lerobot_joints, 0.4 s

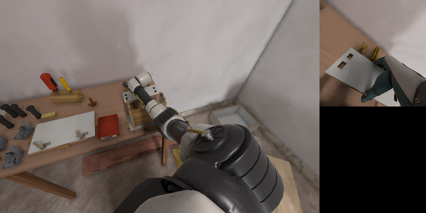R joints 37 23 53 7 -56 19, 597 -495 87, 0 0 -100, 87 -50 0, 96, tips 15 -11 123, 21 103 125, 4 101 125, -12 101 121, -27 96 107. Torso joints 422. Base. Head -49 48. Camera 47 -65 723, 44 -50 -75, -75 -66 0
{"j1.pos": 37.3, "j2.pos": 23.2, "j3.pos": 52.9, "j4.pos": 6.6, "j5.pos": -56.3, "j6.pos": 19.2, "grip.pos": 100, "thumb_x.pos": 15.1, "thumb_y.pos": -11.4, "thumb_z.pos": 123.3, "index_x.pos": 21.5, "index_y.pos": 103.3, "index_z.pos": 125.1, "middle_x.pos": 4.1, "middle_y.pos": 100.7, "middle_z.pos": 125.3, "ring_x.pos": -12.2, "ring_y.pos": 100.9, "ring_z.pos": 121.5, "little_x.pos": -27.2, "little_y.pos": 95.8, "little_z.pos": 106.6, "t1.pos": 421.9, "forward.pos": 0.0, "left.pos": 0.0, "turn_left.pos": 0.0, "pan.pos": -49.0, "tilt.pos": 47.9}

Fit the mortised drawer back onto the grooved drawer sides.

{"j1.pos": 32.9, "j2.pos": 27.0, "j3.pos": 75.0, "j4.pos": 9.9, "j5.pos": -74.4, "j6.pos": 22.0, "grip.pos": 87, "thumb_x.pos": 13.8, "thumb_y.pos": 13.3, "thumb_z.pos": 127.8, "index_x.pos": 21.0, "index_y.pos": 91.7, "index_z.pos": 128.1, "middle_x.pos": 4.7, "middle_y.pos": 89.2, "middle_z.pos": 125.4, "ring_x.pos": -11.7, "ring_y.pos": 96.2, "ring_z.pos": 122.2, "little_x.pos": -27.3, "little_y.pos": 95.7, "little_z.pos": 106.7, "t1.pos": 422.0, "forward.pos": 0.0, "left.pos": 0.0, "turn_left.pos": 0.0, "pan.pos": -48.9, "tilt.pos": 47.9}
